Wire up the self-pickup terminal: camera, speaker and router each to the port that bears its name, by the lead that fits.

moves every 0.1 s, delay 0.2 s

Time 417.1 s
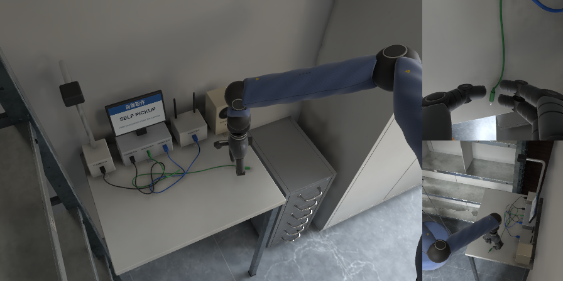C551 R533781449507600501486500599021t500477658i515521660m485521660e625650437

R512513501
R510512501501499500500
R507511500e503506499
R504509499e499503500
R501505499e498502500
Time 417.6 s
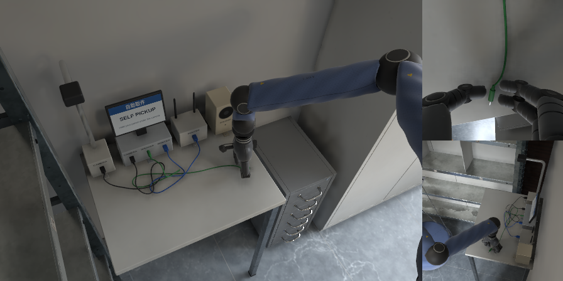C551 R538788450507600501485500599021t500477658i515521660m485521660e628653436

Re500504499
Ri500500501
hold
hold
hold
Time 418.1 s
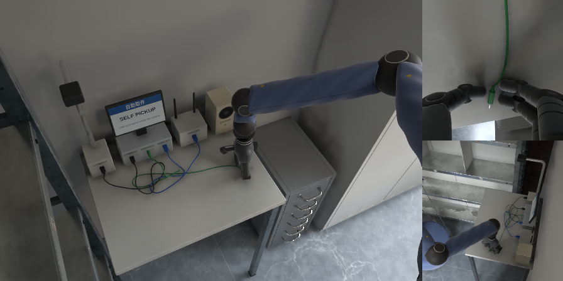C551 R538790450507600501485500599021t500477659i515521660m485521660e628654436

R500500498
R500501498
R500501498
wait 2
R501500499
R502500499i500501502
hold
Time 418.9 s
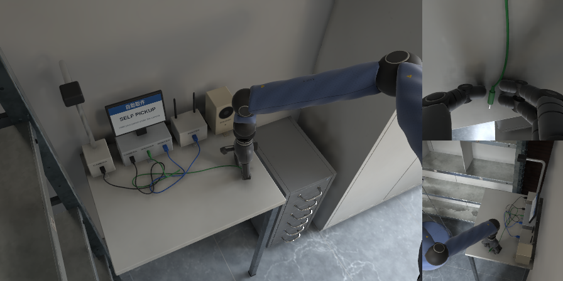C551 R538790450507600501485500599021t500477658i515520659m485521660e628654436

Ri500502502
R501500498
hold
Rt500504500i500497502m500496500
Rt500505500i500496501m500495500
Ri500496501m500495500
Rt500504500i500495500m500495500
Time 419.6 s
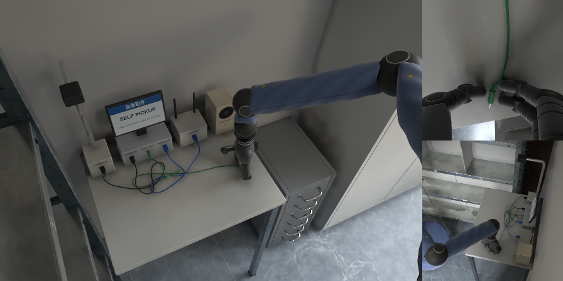C551 R539790450507600502485499599018t500479658i515519660m485519660e629654436

Rt500503500i500496501m500495500
Rt500498500i500496501m500495500
Ri500496501m500499500
Ri500496501m500501500
Ri500496501
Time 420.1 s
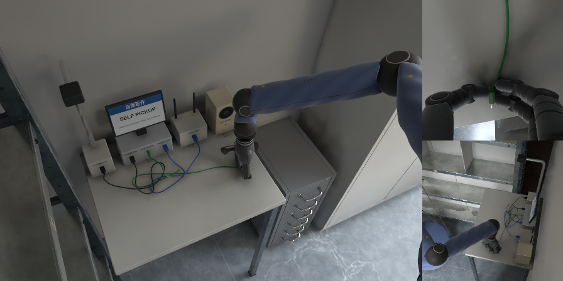C551 R539790450507600501485500599009t500482659i515513660m485513660e629654436

Ri500496501
Ri500496500
Ri500496500
Ri500496500
Ri500496501
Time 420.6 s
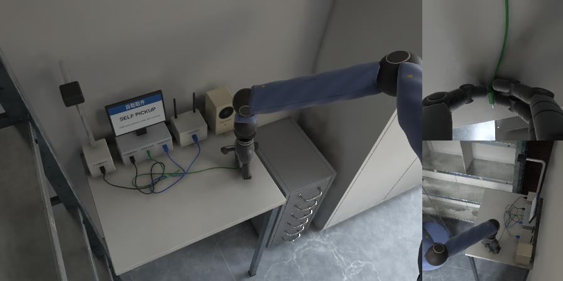C551 R539790450507600501485500599009t500480658i515508659m485514660e629654436

Ri500496501
Rt500505498i500499499m500497498
Rm500496498
Ri500500499
Rt500504499
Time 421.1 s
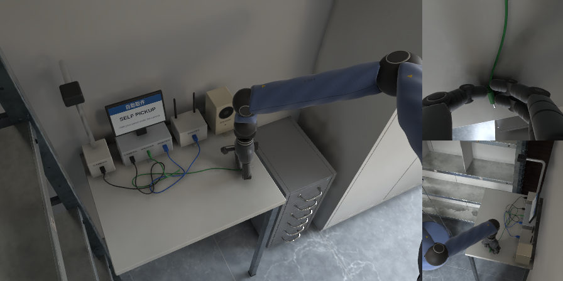C551 R539790450507600501485500599006t500481658i515505659m485514660e629654436

hold
hold
Rt500503499i500501500m500497499
Rt500499500i500506501m500501500
Rt500497500i500513501m500505500
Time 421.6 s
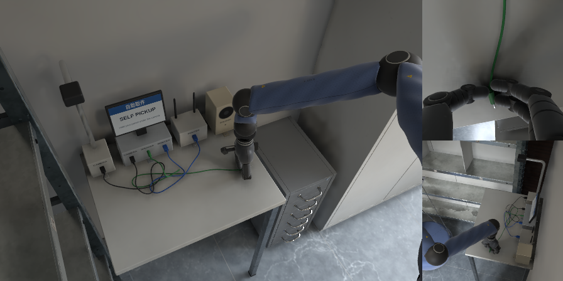C551 R539790450507600501485500599005t500482658i515505659m485514660e629654436

Rt500495501i500514501m500507500
Ri500514501
Rt500496501i500511502
Ri500508502m500501500
Rt500497501i500506502
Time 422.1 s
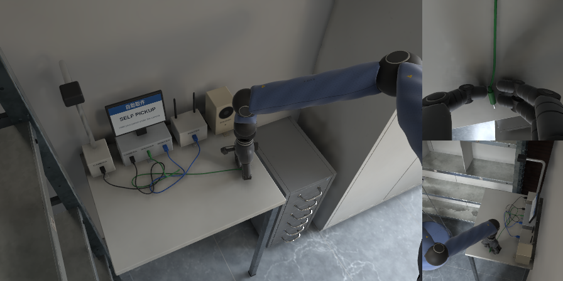C551 R539790450507600501485500599019t500479658i515519659m485521660e629654436

R499499499
R496499499i500504502
R496499498t500499501i500503502
R497499498t500501500i500503501
Rt500504499i500499500m500498499
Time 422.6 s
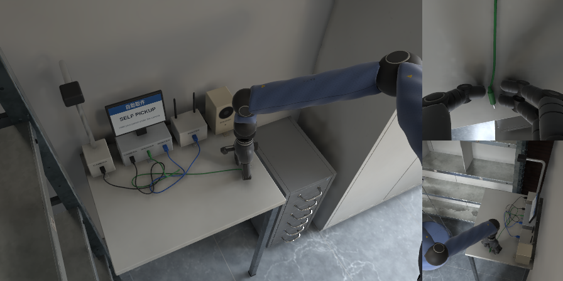C551 R538790450507600501485500599024t500476659i515524659m485521660e628654436

Rt500506497i500497499m500496498
Rt500507497i500494499m500494498
R500499498500497500500i500495499
R501498497500492500500t500496502i500499501m500503501
R501498497500489500500i500501502m500505502
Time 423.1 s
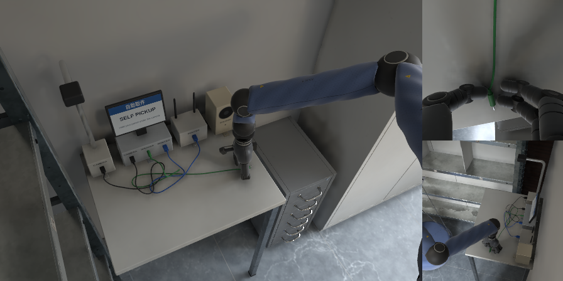C551 R538790450507600501484500599014t500482656i515521659m485517658e628654436

R500498497500489500500
R500499497500489500500t500498501e497497501
R500500496500488500500
R501500496499491499500
Ri500501501
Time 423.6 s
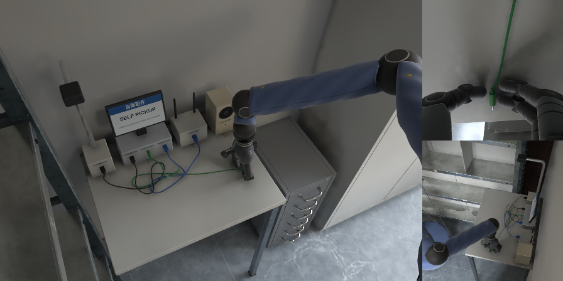C551 R538790449506600503464500593021t500477659i515520659m485521660e628652436

R500500498500499500500
hold
Ri500501502
Rt500505500i500496501m500495500
hold
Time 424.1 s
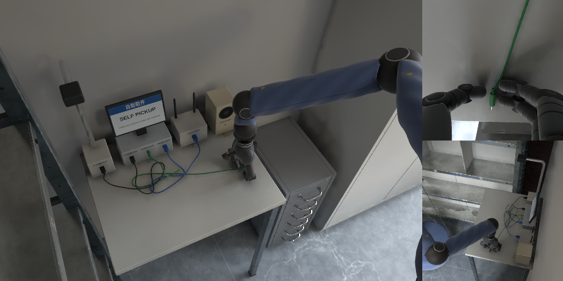C551 R538790449506600502459500591021t500477659i515521659m485521660e628652436

Rt500505500i500496501m500495500
Rt500504500i500496501m500495500
Ri500496501m500495500
Rt500503500i500496501m500495500
Rt500501500i500496501m500495500
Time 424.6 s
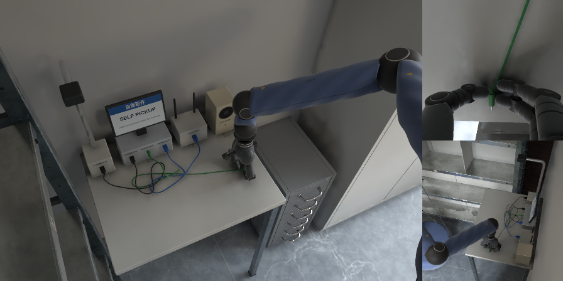C551 R538790449506600502459500591009t500483659i515516659m485515660e628652436

Rt500499500i500496501m500500499
Ri500495500m500501499
Ri500495500
Ri500495500
Ri500495500
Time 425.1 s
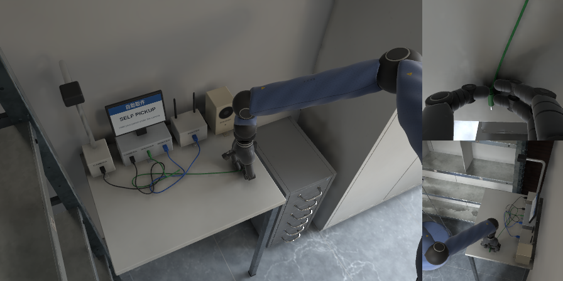C551 R538790449506600502459500591006t500483659i515510660m485513660e628652436

Ri500495500
Ri500495500
Rt500504498i500498499m500497499
hold
Rt500505498
